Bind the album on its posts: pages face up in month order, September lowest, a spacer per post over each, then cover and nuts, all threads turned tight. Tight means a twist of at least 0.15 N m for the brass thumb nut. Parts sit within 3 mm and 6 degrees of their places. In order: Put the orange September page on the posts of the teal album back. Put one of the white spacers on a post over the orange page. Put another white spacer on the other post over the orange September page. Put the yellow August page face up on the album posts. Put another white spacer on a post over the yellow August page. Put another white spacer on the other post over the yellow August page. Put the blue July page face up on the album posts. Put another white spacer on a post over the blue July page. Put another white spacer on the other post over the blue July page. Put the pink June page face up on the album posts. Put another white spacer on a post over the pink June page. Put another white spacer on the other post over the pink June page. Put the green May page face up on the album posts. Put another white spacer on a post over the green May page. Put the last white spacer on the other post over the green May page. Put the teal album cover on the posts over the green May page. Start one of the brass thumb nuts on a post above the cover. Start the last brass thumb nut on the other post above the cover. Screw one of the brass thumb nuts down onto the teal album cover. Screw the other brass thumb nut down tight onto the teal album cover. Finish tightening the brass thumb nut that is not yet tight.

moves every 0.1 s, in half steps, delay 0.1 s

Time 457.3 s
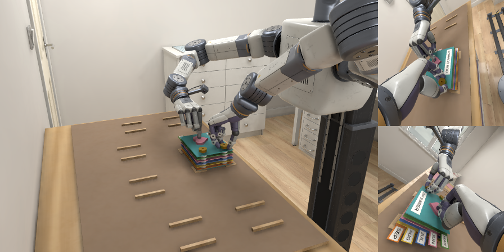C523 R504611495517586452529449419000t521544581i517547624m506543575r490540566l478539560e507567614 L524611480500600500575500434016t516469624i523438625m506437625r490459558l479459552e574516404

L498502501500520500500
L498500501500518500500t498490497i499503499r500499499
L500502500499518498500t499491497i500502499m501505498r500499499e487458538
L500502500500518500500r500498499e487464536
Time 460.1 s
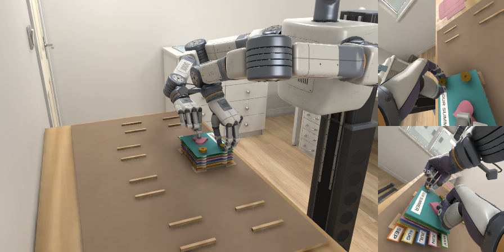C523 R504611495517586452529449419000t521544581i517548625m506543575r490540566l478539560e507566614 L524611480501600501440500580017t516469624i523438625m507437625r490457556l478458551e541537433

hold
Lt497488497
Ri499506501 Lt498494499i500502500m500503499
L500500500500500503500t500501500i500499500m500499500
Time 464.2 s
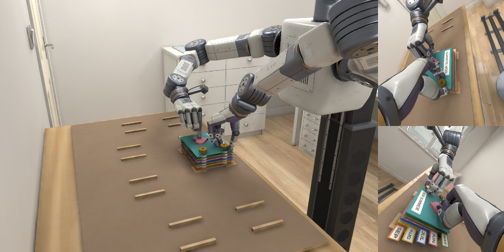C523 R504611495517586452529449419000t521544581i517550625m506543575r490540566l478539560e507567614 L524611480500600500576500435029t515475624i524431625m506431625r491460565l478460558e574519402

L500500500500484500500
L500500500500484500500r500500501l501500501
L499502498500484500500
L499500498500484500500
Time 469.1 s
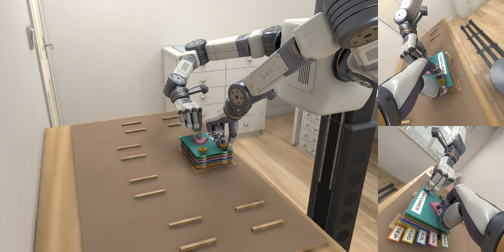C523 R504611495517586452529449419000t521544581i517550625m506543575r490540566l478539560e507567614 L524611480499600500539500408017t516470624i523438625m506437625r490457556l478458551e573518403

L498500501502570499500i500502499
L498500501502584499500
L498500504502600499500
L499500506500610497500t499487496i500504499
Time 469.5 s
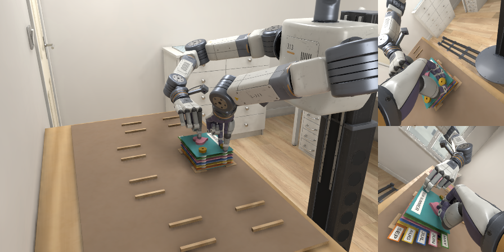C523 R504611495517586452529449419000t521544581i517550625m506543575r490540566l478539560e507567614 L524611479499600500477500403017t516469624i523437624m506437625r490457556l478458551e570538399

L499500506500616497500e422532560
L499500506499616498500
L499500506500616500500e426510574
L501500504500616497500
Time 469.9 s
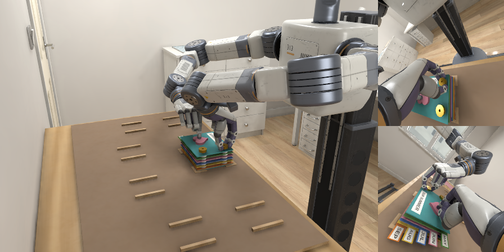C523 R504611495517586452529449419000t521544581i517550625m506543575r490540566l478539560e507567614 L523611479499600500418499443017t516469624i524437625m506436625r490457556l478458551e555543412

L501500504499616498500e438486583
L502500506499616498500
L502500506497618500500e460484568
L502500503499588498500
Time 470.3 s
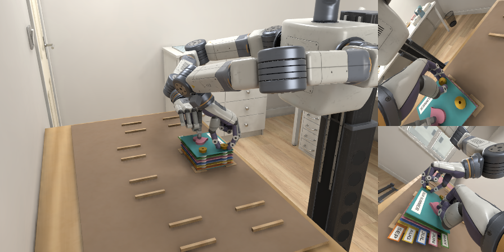C523 R504611495517586452529449419000t521544581i517550625m506543575r490540566l478539560e507567614 L523611480499600501405499530017t516468624i524436625m506436625r490457556l478458551e545541426

L502500503499542498500
L501500502499512498500
hold
hold
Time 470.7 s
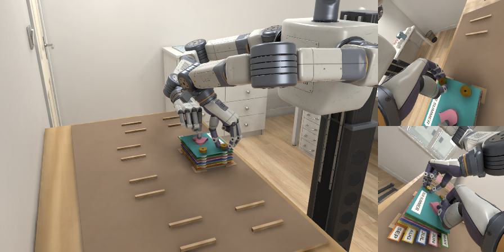C523 R504611495517586452529449419000t521544581i517550625m506543575r490540566l478539560e507567614 L523611480500600501408500540017t516468624i524436625m506436625r490457556l478458551e543541429

L502500503500540500500e494488515
L502500503500578500500t497488496
L502500503498578501500
L501500502498556501500e496486514
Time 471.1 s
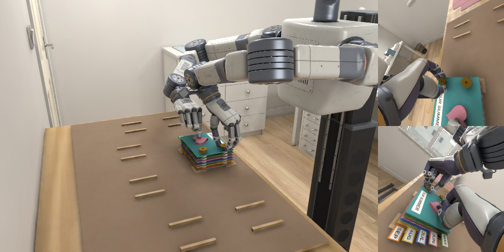C523 R504611495517586452529449419000t521544581i517551625m506543575r490540566l478539560e507567614 L523611480500600501434499575017t516468623i524436625m506436625r490457556l478458551e542539432

L503500500499532498500
L501500502499512498500
hold
hold
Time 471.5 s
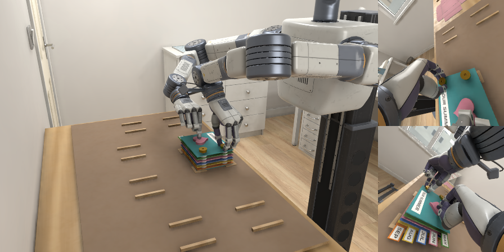C523 R504611495517586452529449419000t521544581i517551625m506543575r490540566l478539560e507566614 L523611480500600500441500581017t515468623i524436625m506436625r490457556l478458551e541537434

Ri499505501 Lt499491498i499503500m500504499
Lt500497500i500501500m500502500
Lt500501500i500499500m500499500
Lt500503500i500497500m500497500
hold
Lm500498500
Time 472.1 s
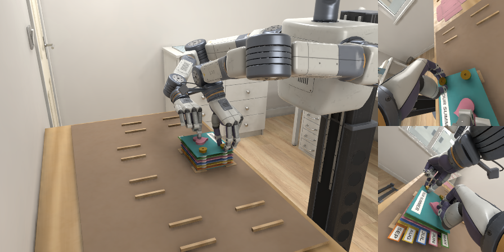C523 R504611495517586452529449419000t521544581i517550625m506543575r490540566l478539560e507567614 L524611480500600500441500581023t516471624i524433625m506433625r490457556l478458551e541537434

hold
L499500498
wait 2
L499500498500496500500t500502500m500499500r500502504l501502502
L499500498500474500500t500503500i500499500l501503503
Ri499504501 L499502498500448500500r500502507l500501504
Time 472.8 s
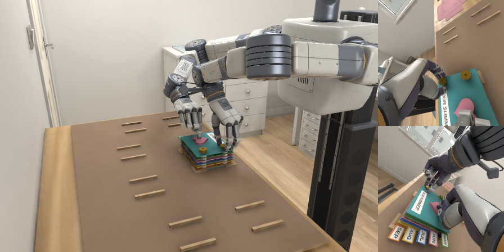C523 R504611495517586452529449419000t521544581i517550625m506543575r490540566l478539560e507567614 L524611480500600500431500573026t515473624i524432625m507432625r490459559l479461553e541538433

L500502497500420500500r500500504l500501503e508516478
L500500497500400500500t500501500r500500503
Ri499503500 L500500497502390499500r500500502l500500502e524512453
L500502497502388499500t500501501r500501503l500500502
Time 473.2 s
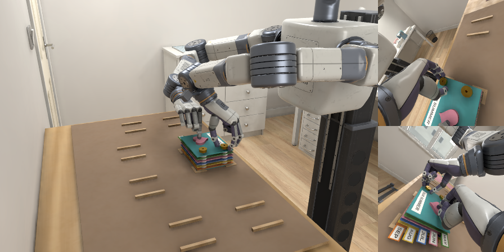C523 R504611495517586452529449419000t521544581i517550625m506543575r490540566l478539560e507567614 L524611480500600500400500509028t515474624i524431625m507432625r490459564l478461557e545541426

L499500498500388500500r500500502e543508432
L500502497500388500500r500500502l501500502e551502429
L500502497500386500500
L500502497500386500500e570494424
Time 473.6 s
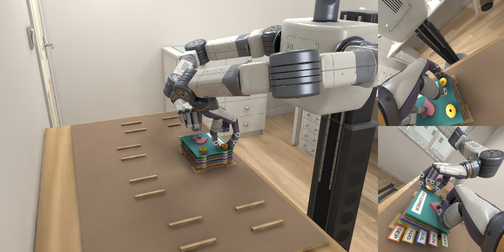C523 R504611495517586452529449419000t521544581i517550625m506543575r490540566l478539560e507566614 L524611480500600500426500432028t514475625i524432625m506432625r490460566l479461559e554542412

Ri499504501 L500502497501388502500l500500501
L500502497501388502500e577478436
L502502499501388502500e572462450
Ri499504500 L503502500501394502500i499499500
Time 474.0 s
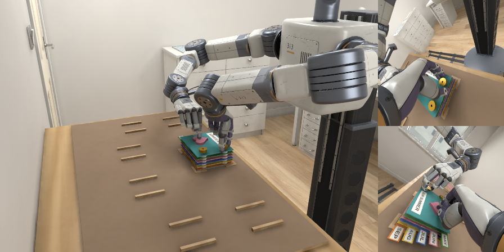C523 R504611495517586452529449419000t521544581i517550625m506543575r490540566l478539560e507566614 L524611479500600499499499400028t515475625i524433625m506432625r490460566l479461560e569537399

L501500502503416500500e538440490
L498500501502440499500
L498502501500454500500
L498502501500456500500
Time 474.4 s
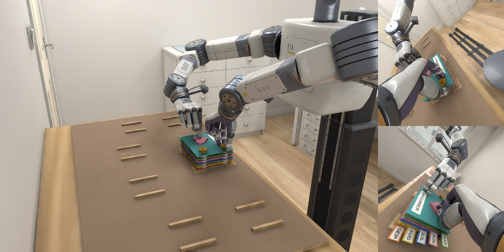C523 R504611495517586452529449419000t521544581i517550625m506543575r490540566l478539560e507567614 L524611480500600500538500408028t515475625i523432625m507432625r490460566l479461560e574524399

L500500500500456500500i501499500e480382575
L502500499499464498500e481400572
Ri499505501 L500500500499472498500i501499501e494458531
L501502502502478499500
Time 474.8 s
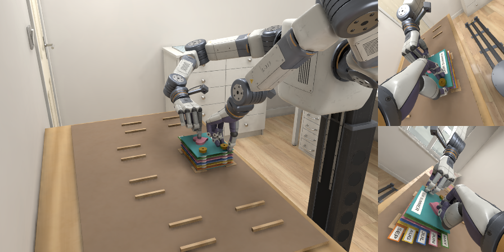C523 R504611496517586452529449419000t521544581i517551625m506543575r490540566l478539560e507567614 L524611480500600500562500422029t515475625i524431626m507431625r490460566l479461560e572508410

Ri499503500 L498502497501478502500
L498502494500478500500i499500500
Ri499503500 L498502497500478500500
L498502501500478500500
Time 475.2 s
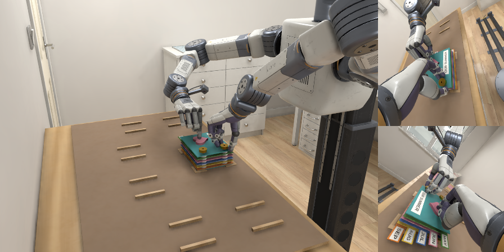C523 R504611495517586452529449419000t521544581i517550625m506543575r490540566l478539560e507567614 L524611480500600501574500432029t515475625i523432626m507431625r490460566l479461560e575518402

Ri499504501 L497502500500478500500
L498500497500480500500
Ri499505501 L499500498499480498500i500499500
L498502501499476498500
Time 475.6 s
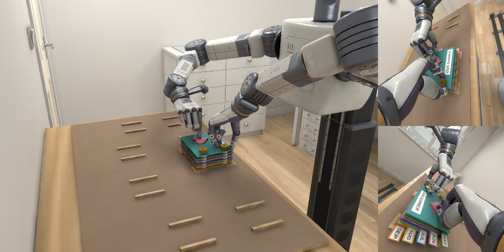C523 R504611495517586452529449419000t521544581i517550625m506543575r490540566l478539560e507567614 L524611480501600501583500444029t515475625i523431626m507431625r490460566l479461560e575524399

L498502501499448498500e480534501
L500502500500414500500e457540517
L497502500498392501500
L497502502498388501500i501499500e408524568
